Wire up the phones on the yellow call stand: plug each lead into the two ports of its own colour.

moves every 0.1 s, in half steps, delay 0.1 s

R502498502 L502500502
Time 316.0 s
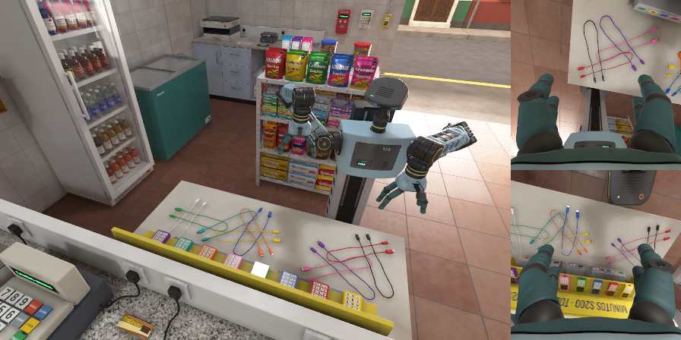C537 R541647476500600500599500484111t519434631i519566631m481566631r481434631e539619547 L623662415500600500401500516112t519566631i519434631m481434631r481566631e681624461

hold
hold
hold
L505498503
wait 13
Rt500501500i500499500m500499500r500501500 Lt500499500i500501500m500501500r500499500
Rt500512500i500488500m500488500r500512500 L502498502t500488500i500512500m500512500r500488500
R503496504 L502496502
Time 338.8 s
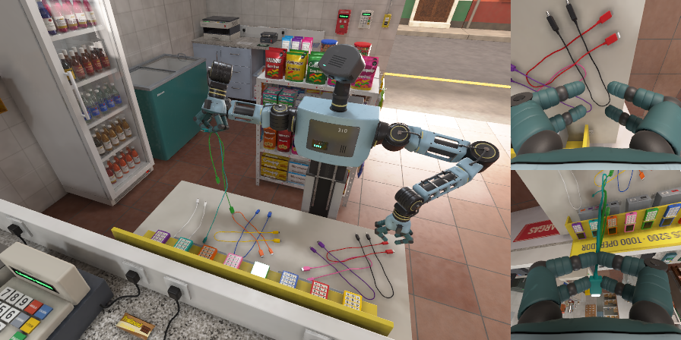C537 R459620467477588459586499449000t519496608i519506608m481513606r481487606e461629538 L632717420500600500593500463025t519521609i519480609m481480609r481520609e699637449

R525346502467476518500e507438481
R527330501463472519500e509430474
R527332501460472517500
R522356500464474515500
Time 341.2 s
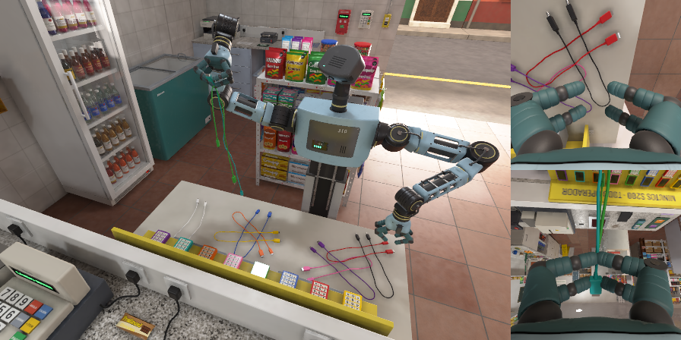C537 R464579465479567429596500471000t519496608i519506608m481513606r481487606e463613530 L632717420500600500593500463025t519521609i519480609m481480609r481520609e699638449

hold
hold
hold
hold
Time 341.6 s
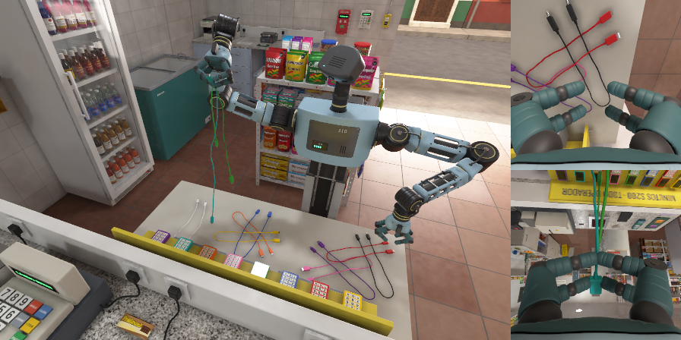C537 R464579465479567429596500471000t519496608i519506608m481513606r481487606e463613530 L632717420500600500593500463025t519521609i519480609m481480609r481520609e699638449

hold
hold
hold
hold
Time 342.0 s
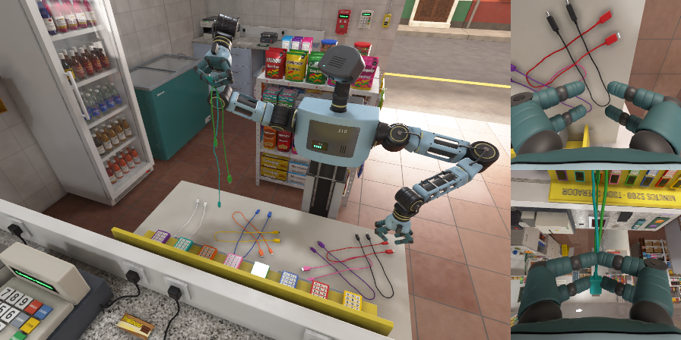C537 R464579465479567429596500471000t519496608i519506608m481513606r481487606e463613530 L632717420500600500593500463025t519521609i519480609m481480609r481520609e699638449

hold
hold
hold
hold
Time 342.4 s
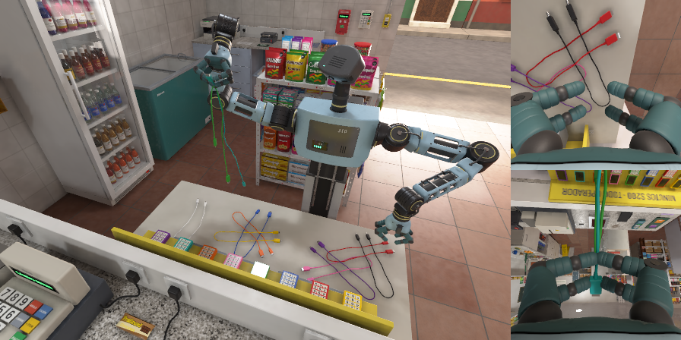C537 R464579465479567429596500471000t519496608i519506608m481513606r481487606e463613530 L632717420500600500593500463025t519521609i519480609m481480609r481520609e699638449

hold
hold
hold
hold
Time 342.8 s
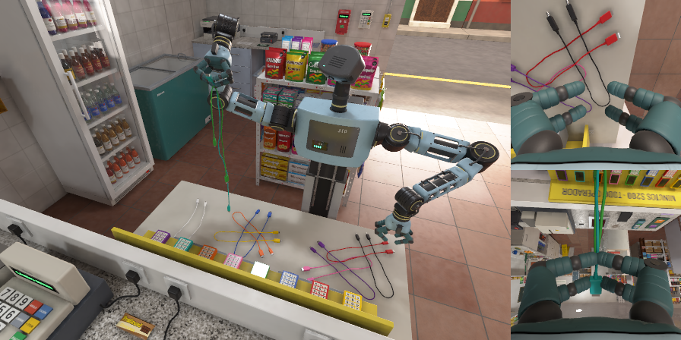C537 R464579465479567429596500471000t519496608i519506608m481513606r481487606e463613530 L632717420500600500593500463025t519521609i519480609m481480609r481520609e699638449

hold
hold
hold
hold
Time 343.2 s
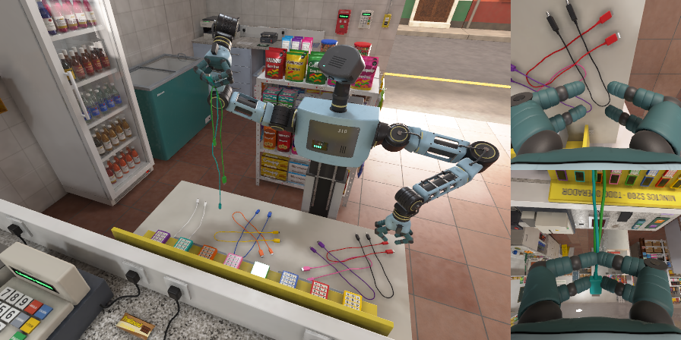C537 R464579465479567429596500471000t519496608i519506608m481513606r481487606e463613530 L632717420500600500593500463025t519521609i519480609m481480609r481520609e699638449

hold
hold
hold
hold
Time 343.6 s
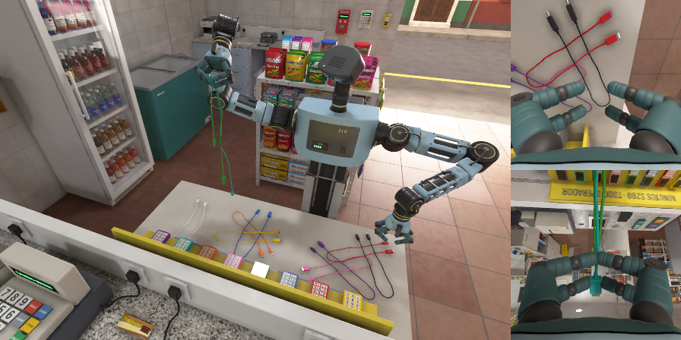C537 R464579465479567429596500471000t519496608i519506608m481513606r481487606e463613530 L632717420500600500593500463025t519521609i519480609m481480609r481520609e699638449

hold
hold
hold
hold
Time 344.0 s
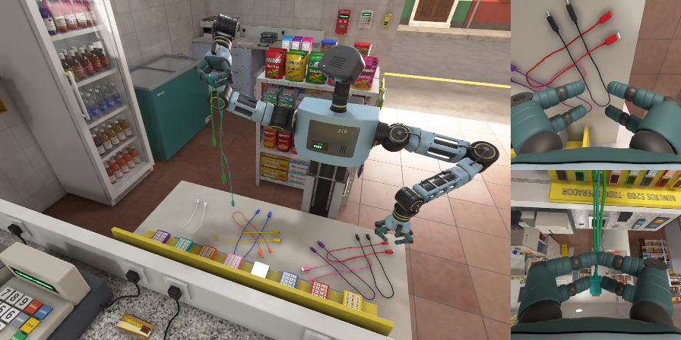C537 R464579465479567429596500471000t519496608i519506608m481513606r481487606e463613530 L632717420500600500593500463025t519521609i519480609m481480609r481520609e699638449

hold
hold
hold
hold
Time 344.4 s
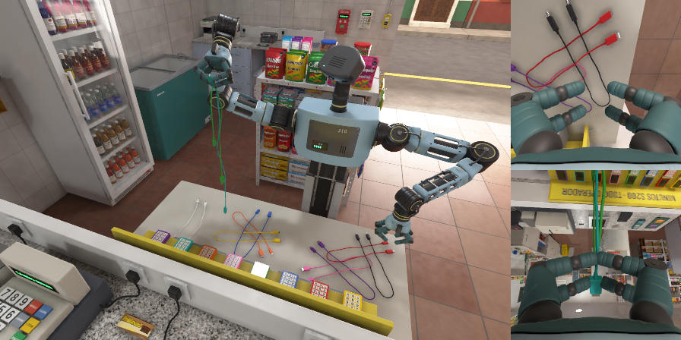C537 R464579465479567429596500471000t519496608i519506608m481513606r481487606e463613530 L632717420500600500593500463025t519521609i519480609m481480609r481520609e699638449

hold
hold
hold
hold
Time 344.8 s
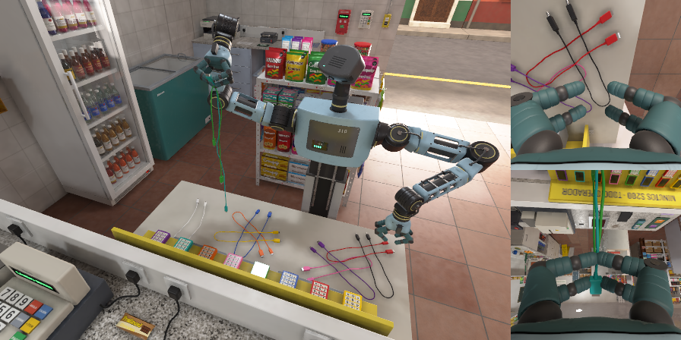C537 R464579465479567429596500471000t519496608i519506608m481513606r481487606e463613530 L632717420500600500593500463025t519521609i519480609m481480609r481520609e699638449

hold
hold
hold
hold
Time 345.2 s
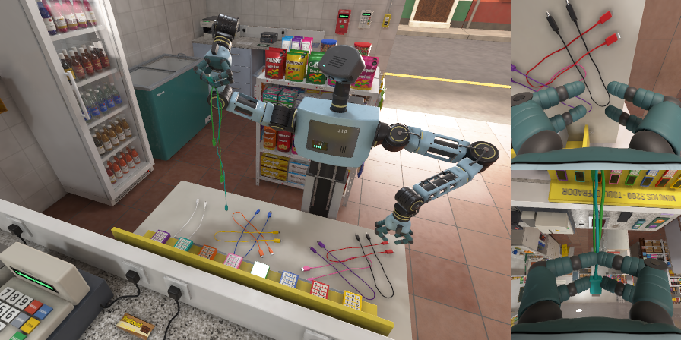C537 R464579465479567429596500471000t519496608i519506608m481513606r481487606e463613530 L632717420500600500593500463025t519521609i519480609m481480609r481520609e699638449

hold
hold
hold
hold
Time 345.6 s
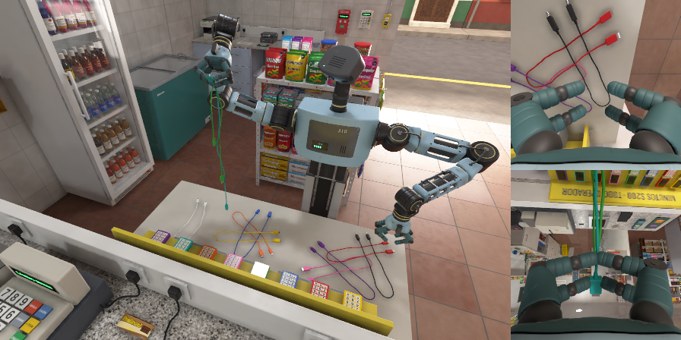C537 R464579465479567429596500471000t519496608i519506608m481513606r481487606e463613530 L632717420500600500593500463025t519521609i519480609m481480609r481520609e699638449

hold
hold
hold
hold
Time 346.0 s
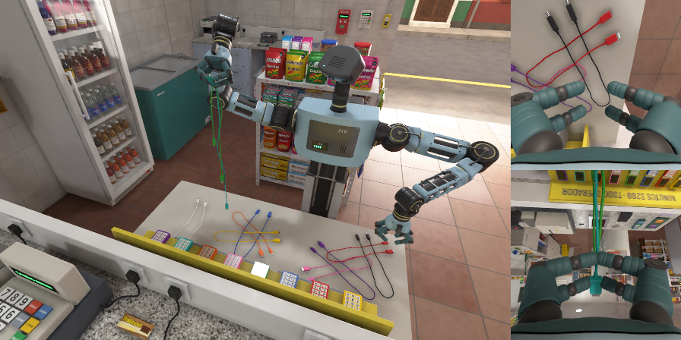C537 R464579465479567429596500471000t519496608i519506608m481513606r481487606e463613530 L632717420500600500593500463025t519521609i519480609m481480609r481520609e699638449

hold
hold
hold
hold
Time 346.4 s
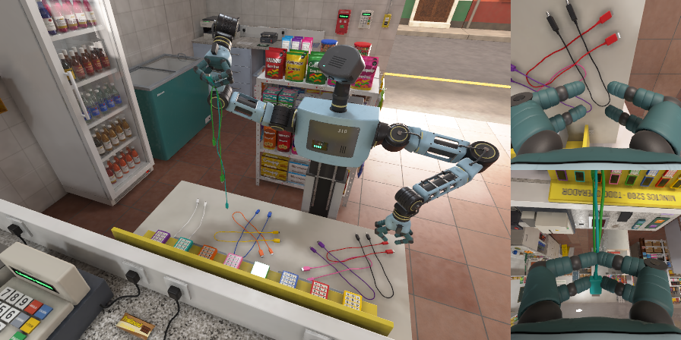C537 R464579465479567429596500471000t519496608i519506608m481513606r481487606e463613530 L632717420500600500593500463025t519521609i519480609m481480609r481520609e699638449

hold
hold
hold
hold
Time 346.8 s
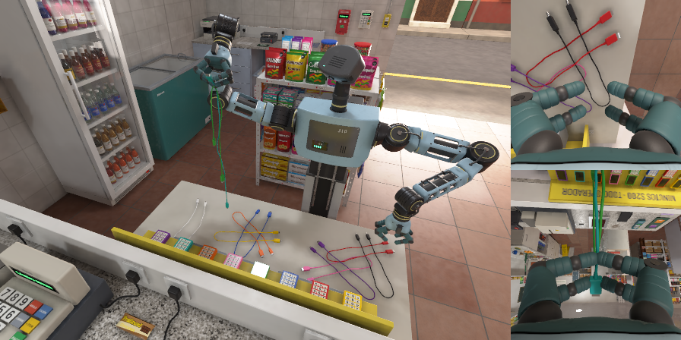C537 R464579465479567429596500471000t519496608i519506608m481513606r481487606e463613530 L632717420500600500593500463025t519521609i519480609m481480609r481520609e699638449

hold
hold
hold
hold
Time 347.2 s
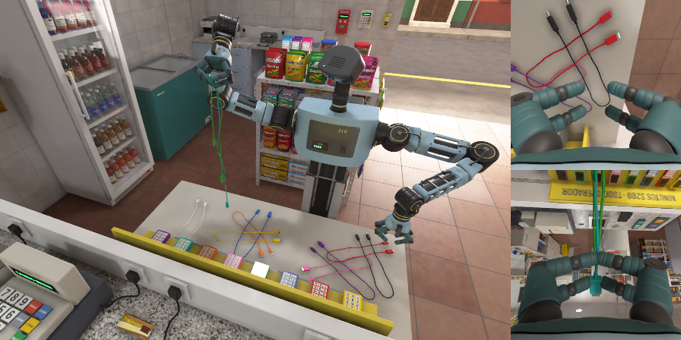C537 R464579465479567429596500471000t519496608i519506608m481513606r481487606e463613530 L632717420500600500593500463025t519521609i519480609m481480609r481520609e699638449

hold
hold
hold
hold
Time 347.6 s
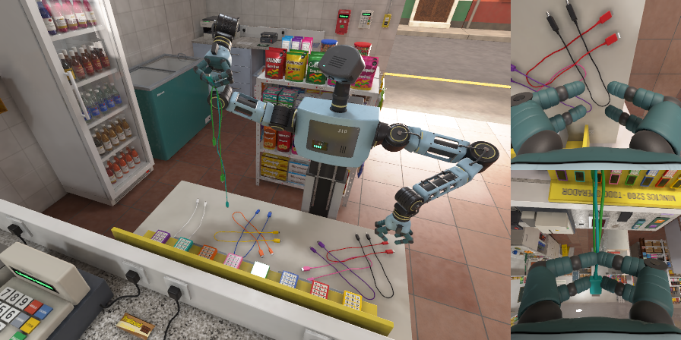C537 R464579465479567429596500471000t519496608i519506608m481513606r481487606e463613530 L632717420500600500593500463025t519521609i519480609m481480609r481520609e699638449

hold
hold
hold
R519504513500490500500
R539508523500480500500
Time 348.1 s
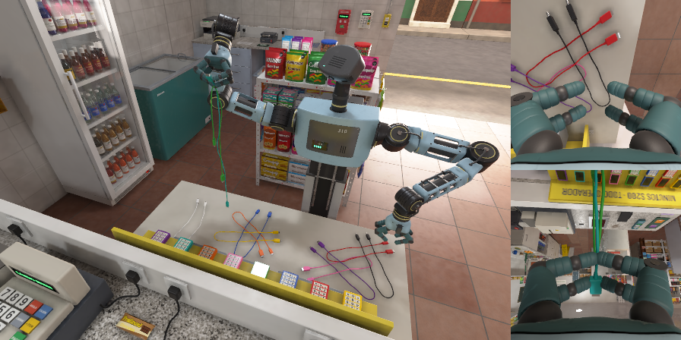C537 R465579465479567429596500472000t519496608i519506608m481513606r481487606e463613530 L632717420500600500593500463025t519521609i519480609m481480609r481520609e699638449

R566512539500468500500
R586516549500458500500
R606520560500446500500
R618524568500438498500
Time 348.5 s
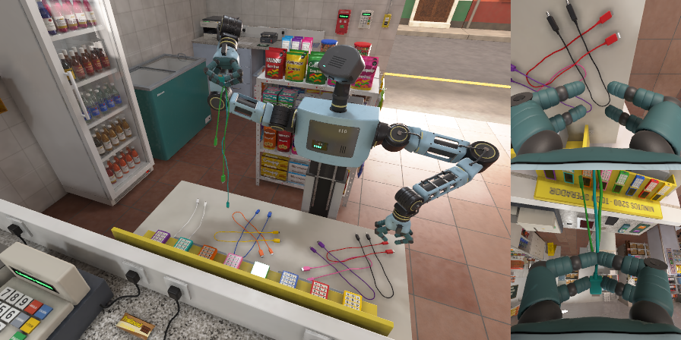C537 R477581472494567426600500492000t519496608i519506608m481513606r481487606e463616534 L632717420500600500593500463025t519521609i519480609m481480609r481520609e699638449

R618524566502440498500
R606522560502446498500
R584518548502456500500
R563512535502466500500
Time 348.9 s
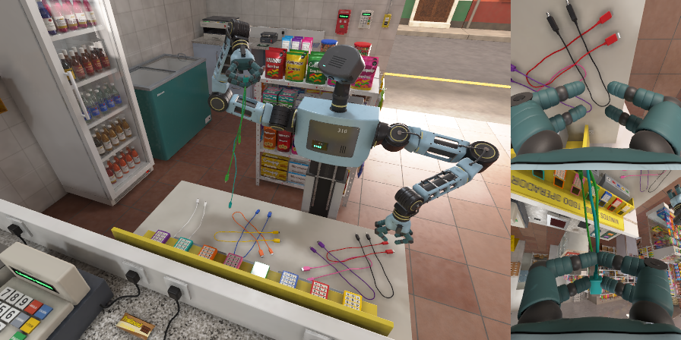C537 R494585481515567427598500520000t519496608i519506608m481513606r481487606e462619537 L632717420500600500593500463025t519521609i519480609m481480609r481520609e699638449

R539508523
R521504513502488498500
R509502506
hold
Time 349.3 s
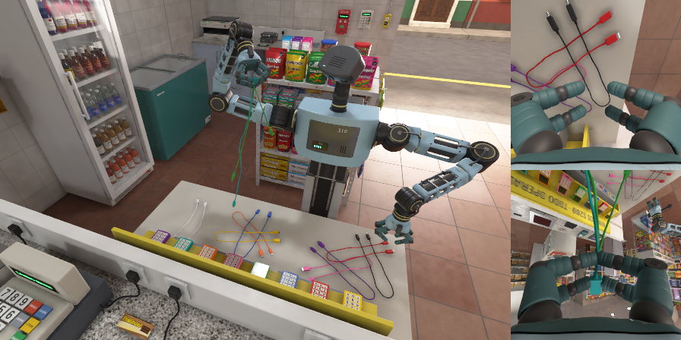C537 R500586484523567430595500531000t519496608i519506608m481513606r481487606e462620539 L632717420500600500593500463025t519521609i519480609m481480609r481520609e699638449

hold
hold
hold
hold
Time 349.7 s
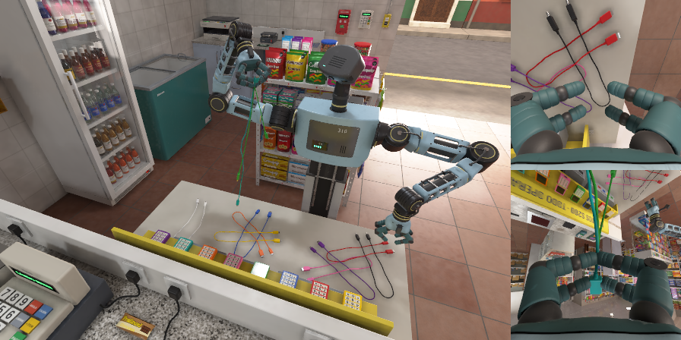C537 R500587484524567430595499532000t519496608i519506608m481513606r481487606e462620539 L632717420500600500593500463025t519521609i519480609m481480609r481520609e699638449

hold
B499493500
B498482501
B496469501
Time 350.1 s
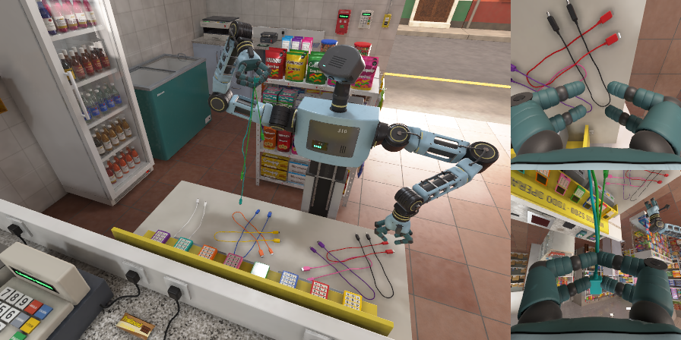C537 R500586484524567430595500532000t519496608i519506608m481513606r481487606e460620540 L630717421500600500593500463025t519521609i519480609m481480609r481520609e696638450

B495457501
B494448501
B493441502
B493439502
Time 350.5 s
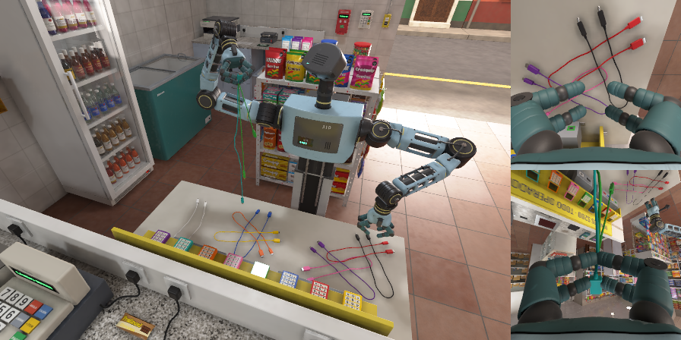C537 R480587495524567430595499532000t519496608i519506608m481513606r481487606e442620550 L612716432500600500593500463025t519521609i519480609m481480609r481520609e678638460

B493438502
B493442501
B494448501
B495457501
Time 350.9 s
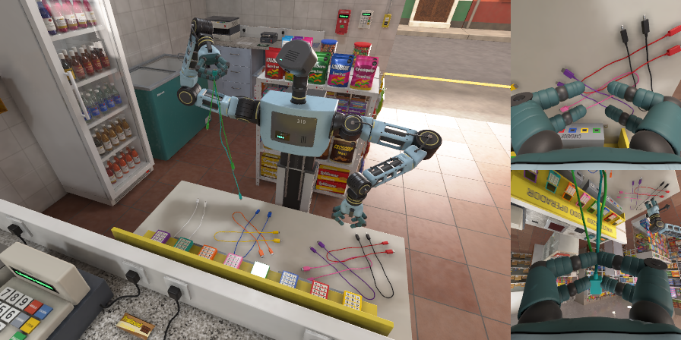C537 R458587506525567430595499533000t519496608i519506608m481513606r481487606e420620560 L590716444501600500593499464025t519521609i519480609m481480609r481520609e657638472

B496467501
B497480501
hold
hold
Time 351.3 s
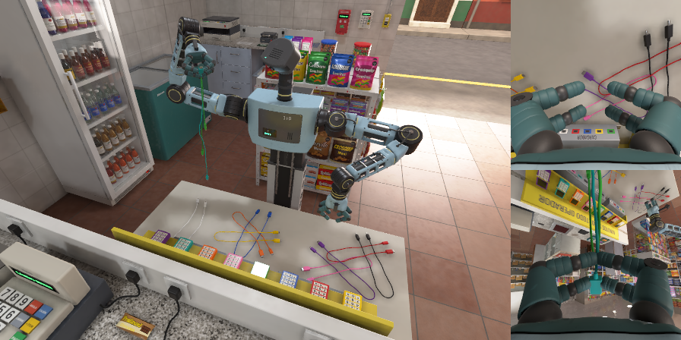C537 R449587511525567430594499533000t519496608i519506608m481513606r481487606e412619564 L582716448501600500593499464025t519521609i519480609m481480609r481520609e649637477

hold
hold
hold
R493500507
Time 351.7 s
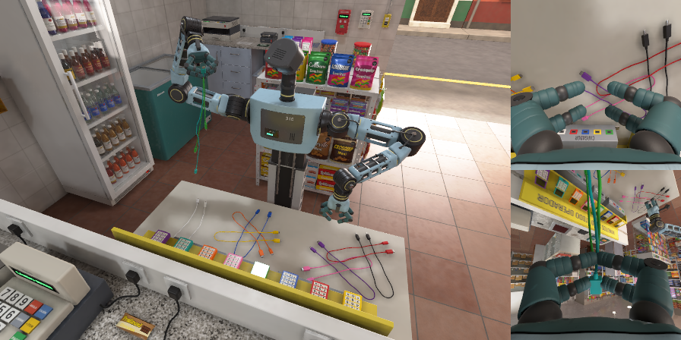C537 R451586510525567430594499533000t519496608i519506608m481513606r481487606e412620564 L583717448500600500593500464025t519521609i519480609m481480609r481520609e649638477

hold
hold
hold
hold
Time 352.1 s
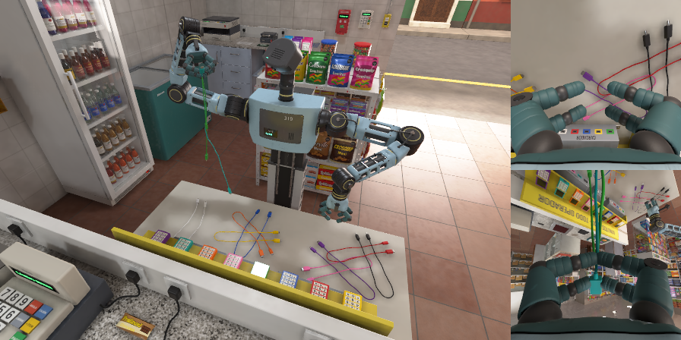C537 R450586510525567430594499533000t519496608i519506608m481513606r481487606e412620564 L583717448500600500593500464025t519521609i519480609m481480609r481520609e649638477

hold
hold
hold
hold
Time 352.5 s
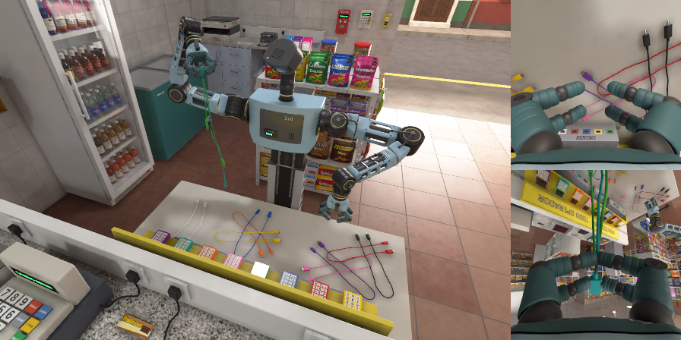C537 R450586510525567430594499533000t519496608i519506608m481513606r481487606e412620564 L583717448500600500593500464025t519521609i519480609m481480609r481520609e649638477

hold
hold
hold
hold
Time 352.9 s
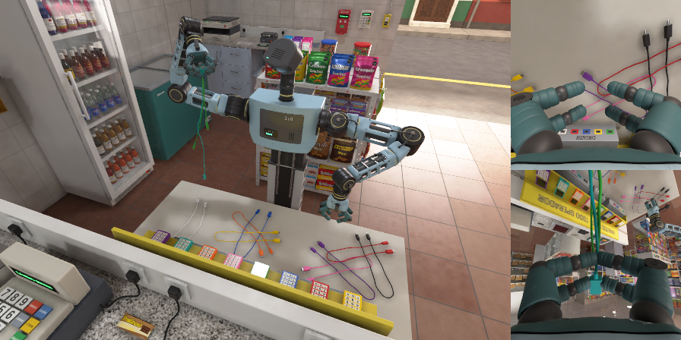C537 R450586510525567430594499533000t519496608i519506608m481513606r481487606e412620564 L583717448500600500593500464025t519521609i519480609m481480609r481520609e649638477

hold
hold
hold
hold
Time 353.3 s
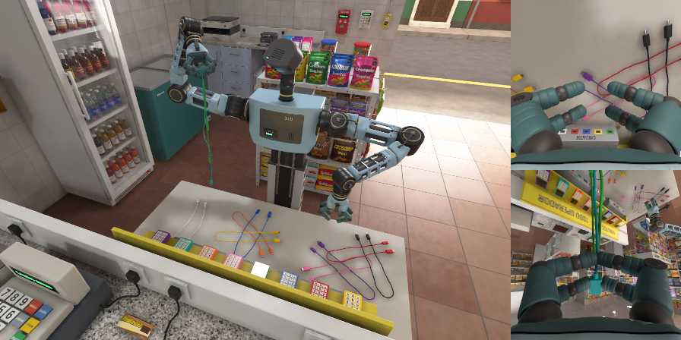C537 R450586510525567430594499533000t519496608i519506608m481513606r481487606e412620564 L583717448500600500593500464025t519521609i519480609m481480609r481520609e649638477

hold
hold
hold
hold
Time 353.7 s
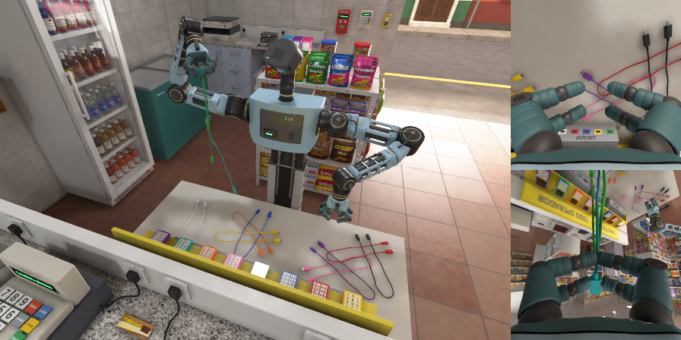C537 R450586510525567430594499533000t519496608i519506608m481513606r481487606e412620564 L583717448500600500593500464025t519521609i519480609m481480609r481520609e649638477

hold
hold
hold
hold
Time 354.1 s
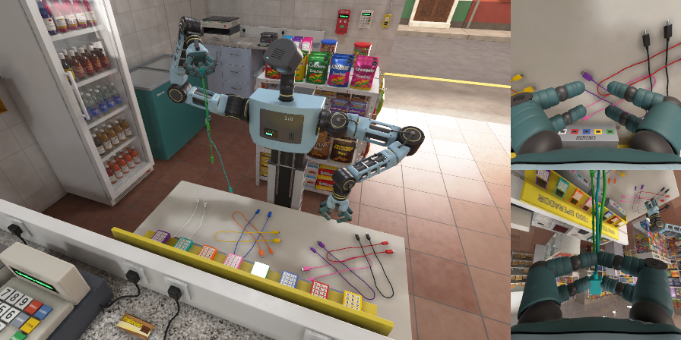C537 R450586510525567430594499533000t519496608i519506608m481513606r481487606e412620564 L583717448500600500593500464025t519521609i519480609m481480609r481520609e649638477

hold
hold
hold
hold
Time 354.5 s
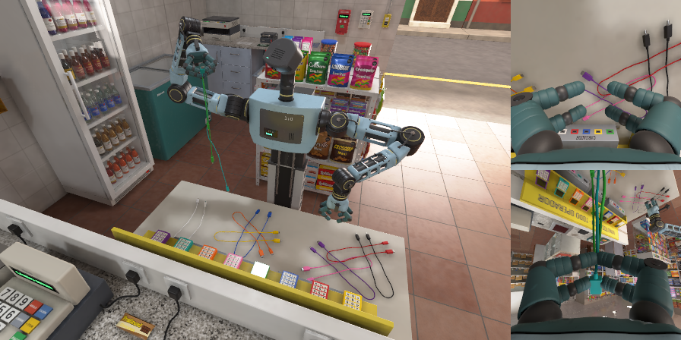C537 R450586510525567430594499533000t519496608i519506608m481513606r481487606e412620564 L583717448500600500593500464025t519521609i519480609m481480609r481520609e649638477

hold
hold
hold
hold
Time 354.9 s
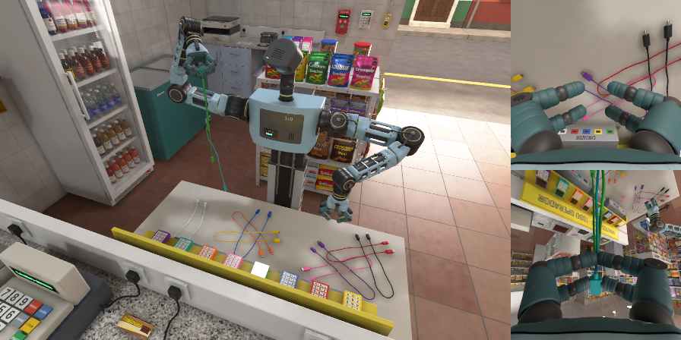C537 R450586510525567430594499533000t519496608i519506608m481513606r481487606e412620564 L583717448500600500593500464025t519521609i519480609m481480609r481520609e649638477

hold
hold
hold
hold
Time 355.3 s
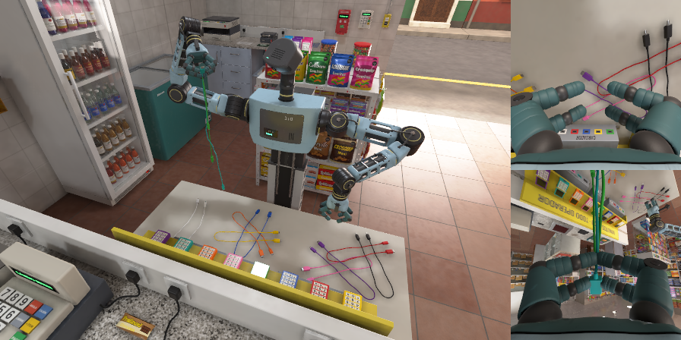C537 R450586510525567430594499533000t519496608i519506608m481513606r481487606e412620564 L583717448500600500593500464025t519521609i519480609m481480609r481520609e649638477

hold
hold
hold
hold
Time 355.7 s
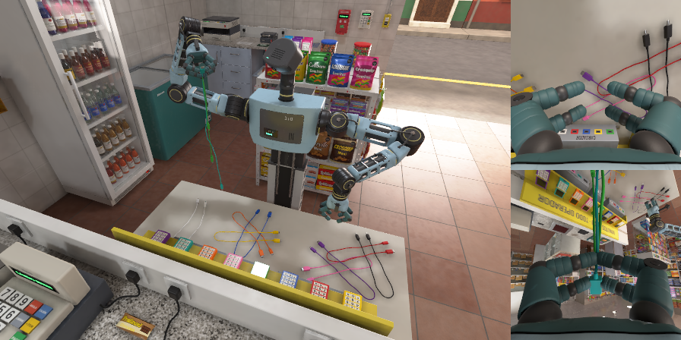C537 R450586510525567430594499533000t519496608i519506608m481513606r481487606e412620564 L583717448500600500593500464025t519521609i519480609m481480609r481520609e649638477

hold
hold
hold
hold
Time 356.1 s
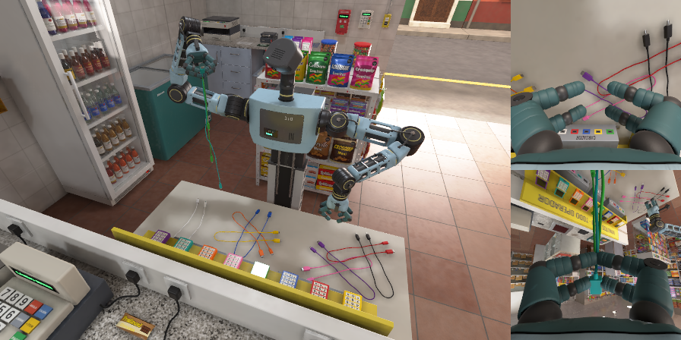C537 R450586510525567430594499533000t519496608i519506608m481513606r481487606e412620564 L583717448500600500593500464025t519521609i519480609m481480609r481520609e649638477

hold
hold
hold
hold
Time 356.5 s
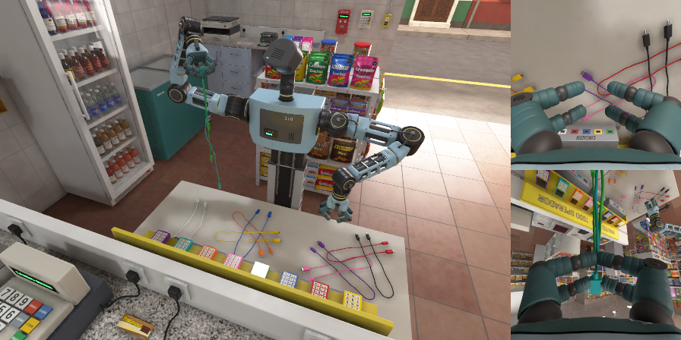C537 R450586510525567430594499533000t519496608i519506608m481513606r481487606e412620564 L583717448500600500593500464025t519521609i519480609m481480609r481520609e649638477

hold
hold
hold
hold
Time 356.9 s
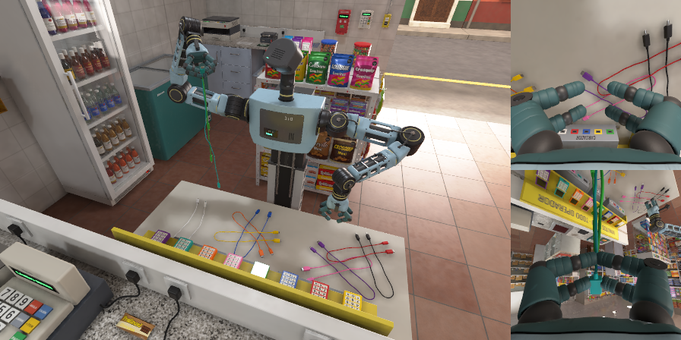C537 R450586510525567430594499533000t519496608i519506608m481513606r481487606e412620564 L583717448500600500593500464025t519521609i519480609m481480609r481520609e649638477

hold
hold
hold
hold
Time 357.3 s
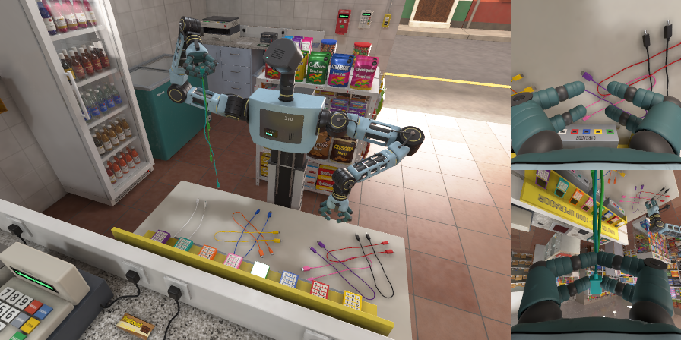C537 R450586510525567430594499533000t519496608i519506608m481513606r481487606e412620564 L583717448500600500593500464025t519521609i519480609m481480609r481520609e649638477

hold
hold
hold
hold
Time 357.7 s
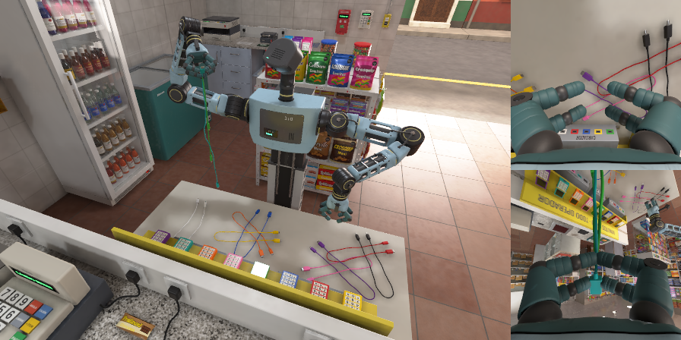C537 R450586510525567430594499533000t519496608i519506608m481513606r481487606e412620564 L583717448500600500593500464025t519521609i519480609m481480609r481520609e649638477

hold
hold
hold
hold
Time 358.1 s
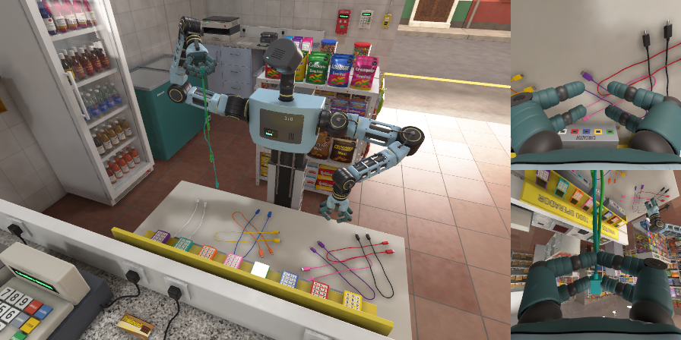C537 R450586510525567430594499533000t519496608i519506608m481513606r481487606e412620564 L583717448500600500593500464025t519521609i519480609m481480609r481520609e649638477

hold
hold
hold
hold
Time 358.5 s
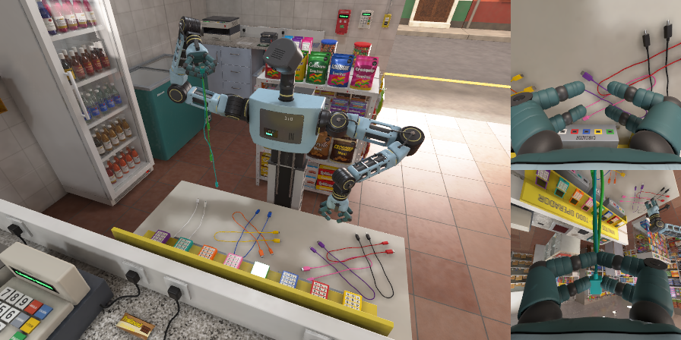C537 R450586510525567430594499533000t519496608i519506608m481513606r481487606e412620564 L583717448500600500593500464025t519521609i519480609m481480609r481520609e649638477

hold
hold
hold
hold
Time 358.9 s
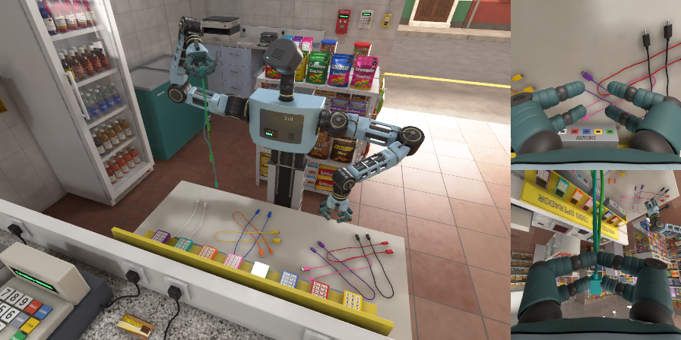C537 R450586510525567430594499533000t519496608i519506608m481513606r481487606e412620564 L583717448500600500593500464025t519521609i519480609m481480609r481520609e649638477

R501524506502500502500
R497552509507500503500
R492588512511500504500
R487614517515500505500
R476628523518502507500
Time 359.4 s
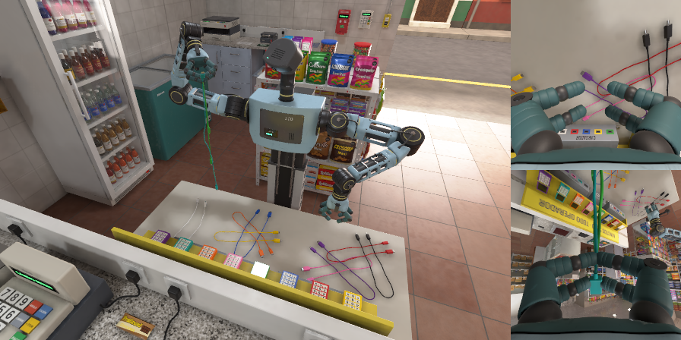C537 R450596511524570432594499533000t519496608i519506608m481513606r481487606e413628572 L583717448500600500593500464025t519521609i519480609m481480609r481520609e649638477

R465632529520502509500
R450630536522506508500e551576590
R438624540524508508500e553574578
R426616542526512508500e555562569
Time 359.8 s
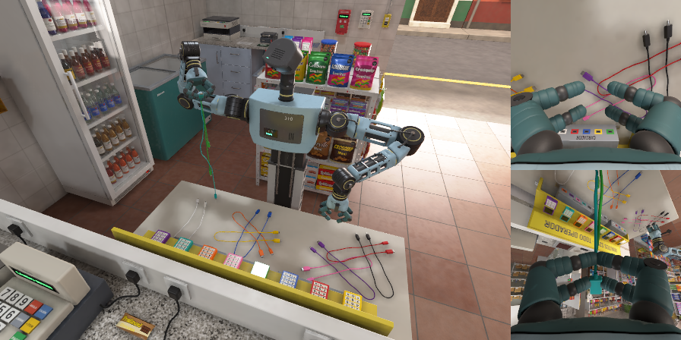C537 R443617515520577440595500531000t519496608i519506608m481513606r481487606e421641588 L583717448500600500593500464025t519521609i519480609m481480609r481520609e649638477

R418610543526514508500e566542573
R414606544526516508500e577516579
R413604546528518507500e584492582
R414606544528520507500e575484568
